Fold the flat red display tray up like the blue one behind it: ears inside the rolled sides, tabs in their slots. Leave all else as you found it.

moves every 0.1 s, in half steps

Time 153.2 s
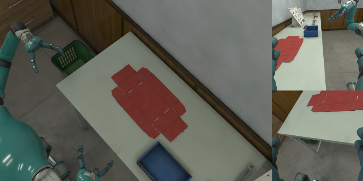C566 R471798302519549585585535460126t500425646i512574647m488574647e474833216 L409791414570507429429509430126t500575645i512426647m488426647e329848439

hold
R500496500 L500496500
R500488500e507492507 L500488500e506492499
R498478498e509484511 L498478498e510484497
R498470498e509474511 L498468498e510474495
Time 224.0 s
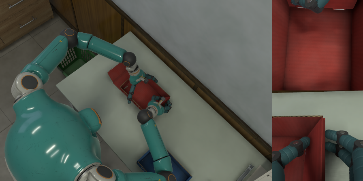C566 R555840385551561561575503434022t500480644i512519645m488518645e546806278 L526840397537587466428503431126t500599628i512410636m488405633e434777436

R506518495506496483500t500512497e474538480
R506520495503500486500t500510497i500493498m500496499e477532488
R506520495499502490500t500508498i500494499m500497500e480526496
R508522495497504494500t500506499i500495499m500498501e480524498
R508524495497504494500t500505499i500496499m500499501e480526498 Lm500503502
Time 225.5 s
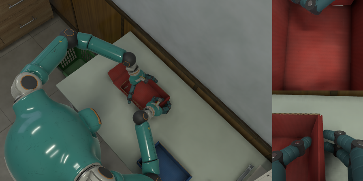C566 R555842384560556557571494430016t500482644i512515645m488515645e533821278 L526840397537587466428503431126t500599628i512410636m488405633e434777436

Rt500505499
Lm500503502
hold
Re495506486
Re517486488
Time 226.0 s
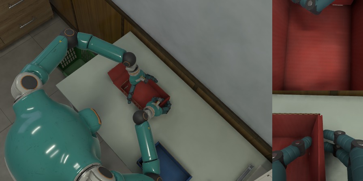C566 R555842384560556557571494430015t500483644i512515645m488515645e534821278 L526840397537587466428503431126t500599628i512410636m488405633e434777436

Re531470493
R509532493e534464497
Re530462501
Rt500506498i500498499m500499500e527464505
Rt500506499e521470506
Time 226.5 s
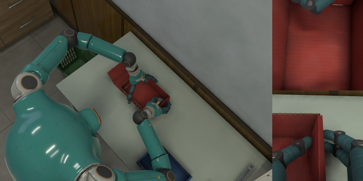C566 R555842384560556557571494430014t500483644i512515645m488514645e546806280 L526840397537587466428503431126t500599628i512410636m488405633e434777436

hold
Ri500498500
R511532493507504489500
hold
Lt500499500
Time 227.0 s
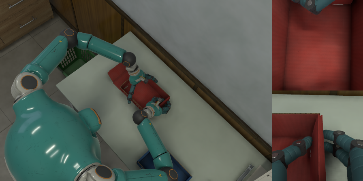C566 R555842384561556556571494430013t500484644i512515646m488514645e548803282 L526840397537587466428503431126t500599628i512410636m488405633e434777436

R511528493505504489500t500510496i500494498m500495499
R509516493499504490500t500520490i500486494m500487495e487522493
R509506493497502490500t500529483i500478490m500480491e485524495 Lt500501500
R510504495e487518493
Rt500529483i500479490m500482491e489514493
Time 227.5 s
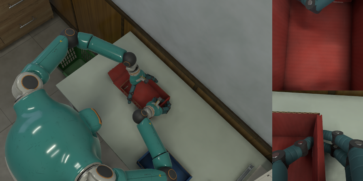C566 R556842383562557554570490429006t500487643i512511644m488510644e547805282 L526840397537587466428503431126t500600628i512410636m488406633e434777436

R506510497t500528484i500479490m500482491
R504518498505500493500t500525487i500481492m500484493e483524490 Lm500502501
R504522498505500493500t500527484i500479490m500482491e479530486 Lt500499500
R504526498505500493500e479532486 Lm500501501
R506530497i500478489m500481491e478532484
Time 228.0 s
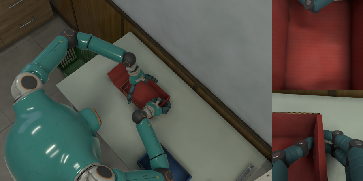C566 R556842383563556554570490429005t500489643i512512645m488510644e544809281 L526840397536587466428503431126t500599628i512410636m488406633e434777436

R506530495507500491500t500528484e480532482
Re484526481 Lt500499501m500501501
hold
hold
hold
Re509490489
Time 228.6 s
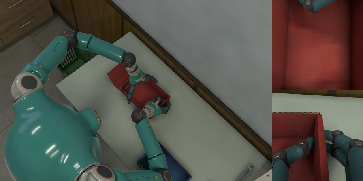C566 R556842383564555553569489429005t500489643i512512645m488510644e542811281 L525840397536587466428503431126t500599628i512410636m488404633e434777436

R507528493507498493500e524470496
Re524466498 Lm500503502
Re516476496
Lt500499501
hold
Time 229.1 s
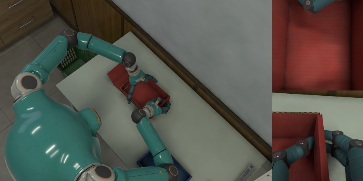C566 R556842384564555553569489429004t500490643i512512645m488510644e549801284 L525840397536587466428503431126t500599628i512410636m488405633e434777436

hold
R507512493500498502500t500524485i500480490m500482491e499508486
R509500493493498509500t500519489i500484493m500486494e499506488
R508498495499498508500t500514493i500489496m500491497e494514480
R506498497509498505500t500511495i500492497m500494498e491518475 Lt500499502
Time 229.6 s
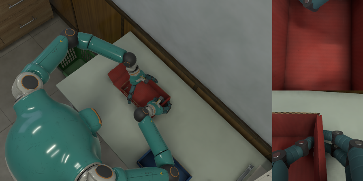C566 R556842383561561551570490429005t500488643i512511645m488510644e548802283 L526840396536587466428503431126t500599628i512410636m488405633e434777436

R502506498512500501500t500510496i500494498m500495498
R502514498510500495500t500508497i500495499m500496499e484528481
Rt500506498i500498500m500498500e485522487
Ri500497499m500498499 Lt500498501
Rm500497499
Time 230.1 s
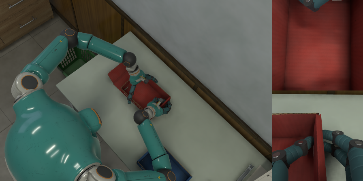C566 R557842383561557555570494429009t500487644i512513646m488512645e546806280 L526840396536587466428503431126t500599629i512410636m488405633e434777436

Lt500498501
R502512498t500505498i500497499m500498499
R502516500502500498500i500498499
R502520500504500496500i500498500m500499500e485524489
R502524498504500496500t500504499e480532486
R504528498506500495500t500503499e480532484
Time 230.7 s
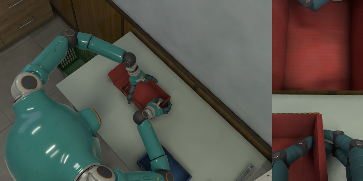C566 R556842383561556555570494429009t500487644i512514646m488513646e544809280 L526840396536587466428503431126t500598629i512410636m488405633e434777436

R504530498e478532484 Lt500499500
R504532496505500493500i500496499e478532482
Re478530482
Re478530480
R506532495e478532478 Lt500501500
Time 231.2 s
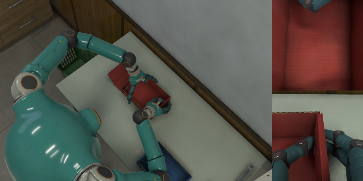C566 R556842383562557555569494428009t500488644i512515647m488514646e541813279 L526840396536587466428503431126t500598628i512410636m488405633e434777436

Re478530476
Re478530476
R506530495509496493500
Lt500499501
Lm500503502
hold
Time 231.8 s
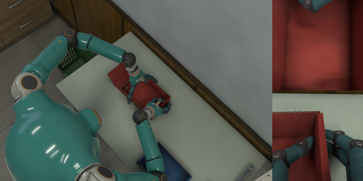C566 R556843383562557555569494428009t500488644i512515647m488514646e539816279 L526840396536587466428503431126t500600628i512410636m488405633e434777436

Lt500498501
R506530495
Re500500482
Re517480486 Lt500499501
Re527468489
Re527466493 Lm500502502
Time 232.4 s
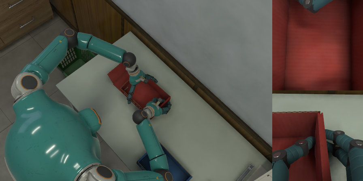C566 R556843383562556555569494428009t500489644i512515647m488514646e543810280 L526840396536587466428503431126t500599628i512410636m488405633e434777436

Re524468496
Re511482493
hold
hold
R508514495498498502500e497512486 Lt500500501i500501502m500501501
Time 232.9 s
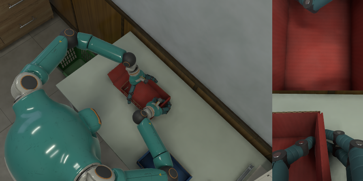C566 R556843383561558554569494428009t500489644i512515647m488514646e548802282 L526840396536587466428503431126t500599628i512410636m488404633e434777436

R508500495493498513500e497510486 Lt500496504i500503502m500504503
R508494497508496517500e486526465 Lm500504503
R506496497522496520500t500503499i500498499e475540448 Lt500494504
R502506498523498510500e472544459
R500512500514500497500
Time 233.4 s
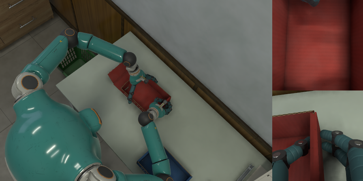C566 R557843383553560560570509429008t500487644i512512646m488513646e544809276 L526840396536587466428503431126t500597630i512412637m488404633e434777436

R498512500506500495500t500503499m500499500e483520490
R498508500 Lt500498502i500502501m500505503
Ri500499500
Rt500503499i500498500
Rt500504499 L500504500
Rm500498500 L500496500
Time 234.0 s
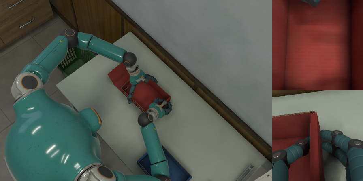C566 R557843383553559560570509429008t500488644i512512646m488514646e542811274 L526840397536587466428503431126t500598629i512412638m488406634e434777436

Rm500497499 L500490502
Ri500498499 L500488502i500503501
Ri500497499 L500490500t500496502i500502501m500502501
Lt500495504i500503503m500503502
Rt500504498 Lt500499501i500499500m500505503
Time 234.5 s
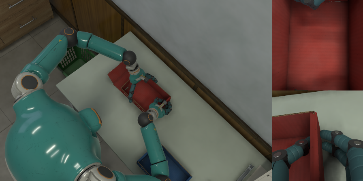C566 R557843383553559560570509430007t500488645i512511646m488513646e542811274 L526837397536587466428503431126t500592633i512415639m488410636e433775436

Lt500496504i500500501m500506504
L502502500t500492505i500507503m500510505
Lt500479510i500518507m500519508
Lt500469512i500526509m500526509
hold
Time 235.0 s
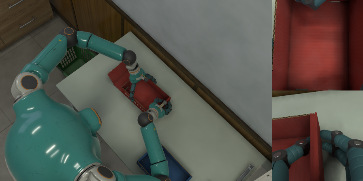C566 R557843383553559560570509429007t500489644i512511646m488513646e542811274 L526837397537587466428503431126t500583638i512423643m488423642e433775436

Lt500464512i500533510m500530510
Re502500500 Lt500471510i500526508m500524508
Re514484503 Lt500478509i500520507m500517507
Re523470506 Lt500485507i500514505m500511505
Re525464510 Lt500491505i500509504m500506503
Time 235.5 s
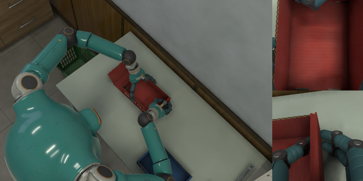C566 R557843383553560560570509429006t500489644i512511646m488513646e546807275 L526836397537587466428503431126t500583640i512425646m488425645e433775437

Re517474506 Lt500495503i500505503m500503502
Lt500496502i500504502m500502501
Lt500497502m500502501
Li500504501m500502501
Lt500497501i500503501
Lt500497501m500502501
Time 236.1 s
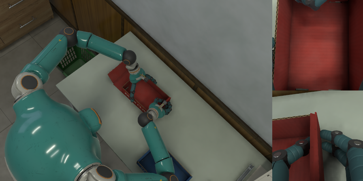C566 R557843383553560560570509429006t500489644i512511646m488513646e548803276 L526837397537587466428503430126t500585639i512424645m488422644e433775437

R500508500500502496500t500505498i500496499m500496499 Li500502501
R498506500495502492500t500506498 Lt500498502m500502501
R498506500493500491500e491514507
R498510500497500492500 Li500502501
R498512500502502496500e486524497
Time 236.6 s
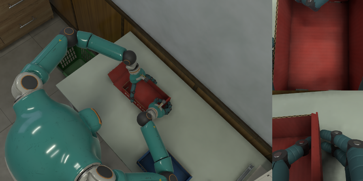C566 R557843383555559559571504430006t500489644i512511646m488512646e547805277 L526837397537587466428503431126t500586639i512423645m488421644e433775437

hold
hold
R498512500502502496500
Lt500497501
hold
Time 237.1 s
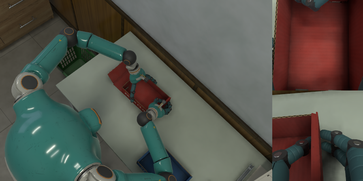C566 R557843383555559559571504430006t500489644i512511646m488512646e547806277 L526837397537587466428503431126t500586639i512423645m488421644e433775437

Lt500498501i500502501m500502501
Lt500500501i500501500m500501500
Lt500501500i500499500m500499500
Lt500502499i500498499m500498499
Lt500502498i500497498m500498498
Lm500499499
Li500499499
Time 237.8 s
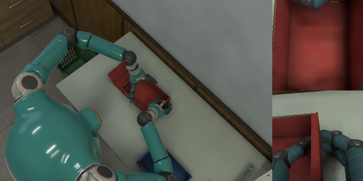C566 R557843383555560559571504430006t500489644i512511646m488512646e547806277 L526837397536587466428503431126t500589637i512420643m488417641e434775436

hold
Lt500496503i500501501
R498512500499502494500 Lt500496502m500502501
R498512500497502490500 Lt500499500i500501500m500501500
R498512500495502486500e483522510 Lt500501499i500500499m500501500
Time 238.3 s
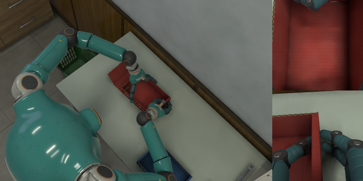C566 R557843383556559558571501430006t500489645i512511646m488512646e546806277 L526837397536587466428503431126t500588637i512419643m488416641e434775436

R498516500497502488500e476530504 Lm500499500
R498520500503502492500t500507497m500499500e476532498 Lm500499500
R498524500505504491500e476534496 Lt500495503i500504502m500503502
R498526500505504491500t500505498m500496499e475536494 Lt500490506i500508504m500509504
R498528500e473536493 Lt500487507i500511505m500512505
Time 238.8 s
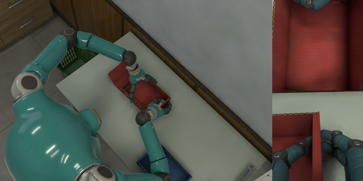C566 R557843383557558558571499430006t500489645i512511646m488512646e543810277 L526837397537587466428503431126t500588637i512420643m488416641e434775436

R498530500e471536493 Lt500490505i500509504m500510504
R498530500507502489500e471536491 Li500507503m500507503
Re471536491 Lt500497501i500504501m500502501
R498532500 Lt500500501i500502501m500500501
Re469536491 Lt500501500
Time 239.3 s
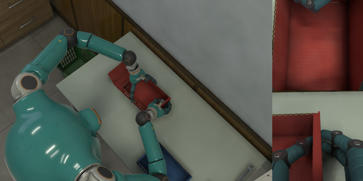C566 R557843383557559558572498430006t500489645i512512646m488511646e541814277 L526837397536587466428503431126t500585639i512422644m488419642e434775436

Li500502501m500501501
Lt500500499i500502501
Lt500501500i500501501m500501501
Lt500501499m500501500
hold
Lt500499500i500501500m500501500
Lt500500499i500500499m500499500
Lt500502499i500498499m500498499
Li500498499
Lt500500501
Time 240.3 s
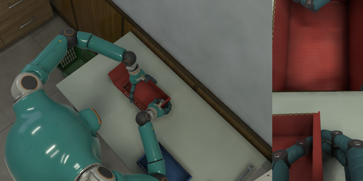C566 R557843383557559557572498430006t500489645i512512646m488511646e539815276 L526838397536587466428503431126t500588638i512419642m488415640e434776436

Lt500498501
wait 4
Re493510495
Re510490499
Re519478504
Re519474506
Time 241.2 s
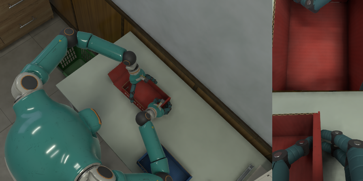C566 R557843383557559557572498430006t500489645i512512646m488511646e544809278 L526837397536587466428503431126t500586638i512419642m488416640e434776436

Re515476511 Li500497498m500498499
Re507490507 Lt500501500i500496497
R500532498
hold
R500532498507504489500
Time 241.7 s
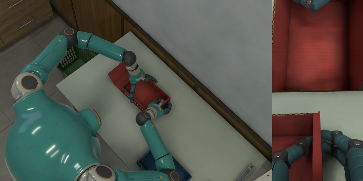C566 R557843383557559558572499430006t500489645i512512646m488511646e549802279 L526837397536587466428503431126t500587638i512415640m488414640e434776436

Li500499500
Li500499500
R500528500503504488500
R498520500497504486500
R498516500497504486500t500504499i500497499m500498499e485522508
hold
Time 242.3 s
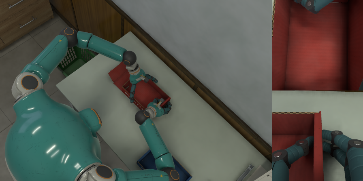C566 R557843383559559555571494430006t500488645i512512646m488511646e549802281 L526837397536587466428503431126t500587638i512414639m488414640e434776437

R500518500
R498524500505502491500e481530496
R498528500507502489500e475538492
R498530500t500504498e473540493
R500534500e473540493
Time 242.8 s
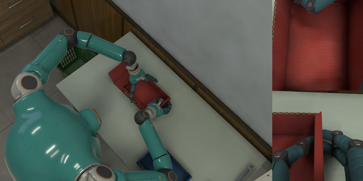C566 R557843383559558556572493431006t500489645i512512646m488511646e546805280 L526837397537587466428503431126t500587638i512414639m488414640e433775436

R500534498507504489500e473542491
R500534498e473542491
Re473540491
Lm500501500
R500534500509504487500e469540489
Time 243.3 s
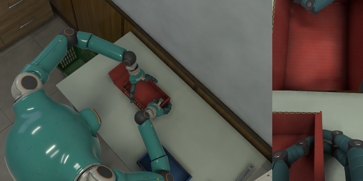C566 R557843383559559555572493430006t500489645i512512646m488511646e544809279 L526837397537587466428503431126t500587638i512414639m488414639e434776436

Re469540487
hold
R500536498
hold
Rt500503499
R500524500505502493500t500502500i500498500m500499500e483524492
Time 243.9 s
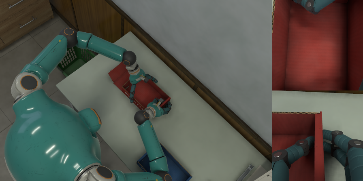C566 R557843383560558555571493430006t500489645i512512646m488511646e543811279 L526838397536587466428503431126t500587638i512414639m488414639e434775436

R502506500502500498500t500499500i500501500m500501500e483524492
R502496500504500496500t500498500i500502500m500502500e485520491
R502494500t500497500i500503500m500503500e489512495
Rt500496500i500504500m500504500
Rt500492500i500507500m500508500
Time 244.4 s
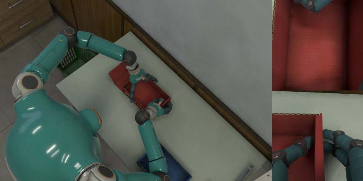C566 R557842383559559555572493431012t500485645i512515647m488514646e541813278 L526837397537587466428503431126t500587638i512414639m488414639e433775437

Rt500492500
Ri500505500m500506501
hold
hold
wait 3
R500506500
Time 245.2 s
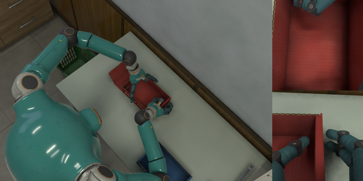C566 R557842383560558556572493431027t500477645i512522647m488522647e541813278 L526837397537587466428503431126t500587638i512414639m488414639e434775437

R498508498
hold
hold
hold
R500474500505502512500e492508497 L498482500498498502500t500504497i500496497m500496497
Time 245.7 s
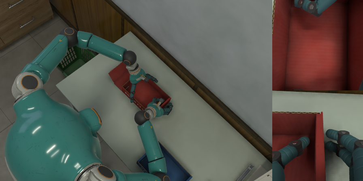C566 R557842382559559556572494431027t500477645i512522647m488522647e541814278 L526837397536587466428503430126t500587638i512414639m488414639e434775436

R502442498508504521500i500499500m500499500e496504498 L496460504496496504500t500501500i500502501m500499500
R498422498500500522500e515478511 L486438518t500496503i500505503m500503502
R490426501488492517500t500503500i500496500m500497500e531458527 L471436529496498502500t500497502i500505503m500503502
R469446515483482514500t500506498i500494498m500494498 L469452535492486505500t500489507i500511507m500511507
R448478525481476514500t500502500i500497500m500497500 L475480535489472507500t500487506i500512506m500512507
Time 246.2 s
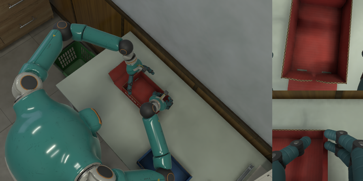C566 R553826384545570555575503434022t500480645i512519646m488519646e545808282 L521823402536586465433498426126t500584640i512418642m488416641e428768440

R448498525485478512500t500507498i500494498m500494498 L477488532489466507500i500512505m500512506e465484512
R458510520487484509500t500514495i500489496m500489496 L477488532487466507500t500490502i500512502m500513503e465482512
R460518518489486509500t500501500i500499500m500498500 L479488532487466507500t500495501i500513501m500511501
R461526516487484509500t500495503i500504502m500504502 L477492532487466509500i500512500m500512500
R467540511485480510500t500491504i500507503 L477488532487466509500t500497500i500511500m500511500
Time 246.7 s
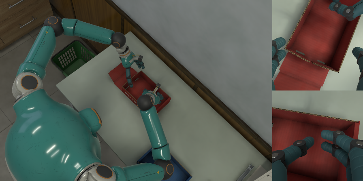C566 R540830390527582551586503449014t500484645i512515646m488515646e544806291 L514819412541585468463483409114t500570646i512440647m488438647e418764443

R474560505483476510500e497500506 L477490532487466507500t500491500i500511500m500511500
R482568502483474510500 L479490532487466507500t500490500i500511500m500512500
R492558501487476507500 L479490532487466509500t500490500i500504500m500510500
R496546498492486503500m500501500 L477494532489466509500t500491500i500504500m500504500
R498530498 L477494534489466507500t500491500m500503500
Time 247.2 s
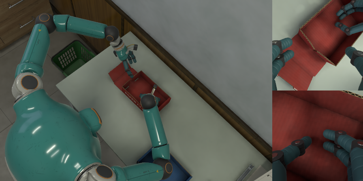C566 R536844390514588545594503465019t500481646i512517647m488517646e543807292 L508817421544585472496470405088t500556646i512450647m488451647e409761444

R498518498 L477496534487466507500t500493500i500500499m500501500
R498518498 L480500536487466509500t500491501i500510500m500511500
Rm500502502 L481506536487466509500t500500499i500501500m500501500
L481510534487466507500t500496500i500505500m500504500
R496516498m500503503 L483516536489466507500t500500499i500497500m500496500
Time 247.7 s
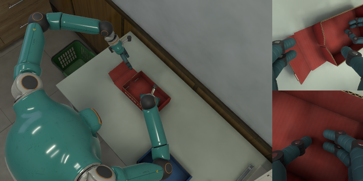C566 R537844390514588545594502466019t500481646i512517647m488516645e543807292 L503818431547585476529459413076t500549646i512455647m488455647e402760445

L487520533489466507500i500497500
Rm500504504 L489524531487466507500
L489526527487466507500
L491528527489466509500m500499500e494498501
Rm500504504 L492528525489468509500e498496500
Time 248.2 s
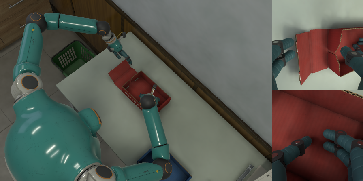C566 R536844390515588545594502466019t500481646i512517647m488517646e543807292 L499825439547586481558454433079t500549645i512452647m488453647e399761445

Rm500504504 L496516517492480505500
Rm500505504
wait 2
Rm500506503
hold
L502498502
Rm500507503
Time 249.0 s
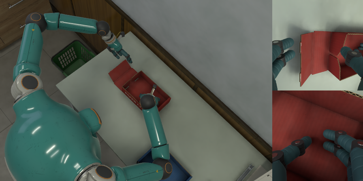C566 R536844390515588545594502466019t500481646i512517647m488517646e543807292 L499827440547587482562453437079t500549645i512452647m488453647e399760445

L502498502
hold
hold
Rm500507503 L504534500491502495500
L508566495483506490500
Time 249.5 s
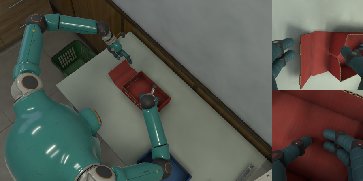C566 R536844390515588545594502466019t500481646i512517647m488518646e543807292 L499831439548585477560449439079t500549645i512452647m488453647e399762445

L517566486481504488500
L526542477482502486500
L533522469484500483500
L533504469484500483500
L526480477487500487500
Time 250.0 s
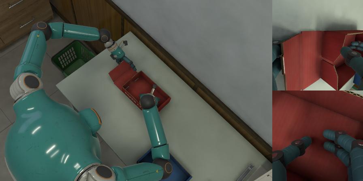C566 R536844390515588545594502466020t500481646i512517647m488518646e543807292 L507838432559572464551432447079t500549645i512452647m488452647e401775443

L515462486489500489500
Rm500507504 L516450482
L524446476m500502500
L533450469m500503500
L537460464m500504500e528474503
